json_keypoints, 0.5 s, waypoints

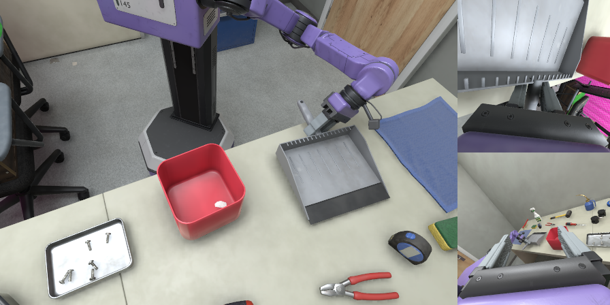R 401 -72 450, 17 98 -7, 92 -18 -36, 94. L 221 557 52, 42 -44 -80, 56 -57 60, 30. Camera 745 466 648, -52 -15 -84, -35 93 5
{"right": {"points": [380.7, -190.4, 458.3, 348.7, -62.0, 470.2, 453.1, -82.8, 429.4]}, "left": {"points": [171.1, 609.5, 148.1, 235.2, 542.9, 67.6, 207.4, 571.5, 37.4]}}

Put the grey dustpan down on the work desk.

{"right": {"points": [380.5, -191.0, 458.3, 348.5, -62.6, 470.3, 452.9, -83.4, 429.6]}, "left": {"points": [170.4, 610.0, 130.5, 226.7, 552.3, 41.0, 215.4, 564.0, 28.7]}}
